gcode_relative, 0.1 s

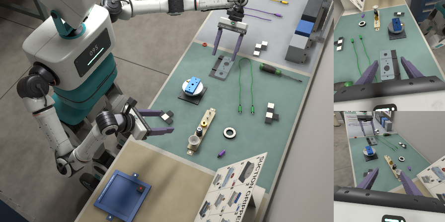R 487 -72 177, 37 68 -63, 88 -47 0, 80. L 508 438 69, 3 -67 -74, -100 -5 0, 84. Base. Camera 906 -639 1243, -33 47 -82, 86 50 -6

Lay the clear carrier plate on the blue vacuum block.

T1 G91 G1 X-0.2 Y-0.9 Z0.1 A0.0 B0.0 C-0.2 S79.9
T2 G91 G1 X1.1 Y0.5 Z-2.1 A0.2 B0.0 C-0.1 S83.7
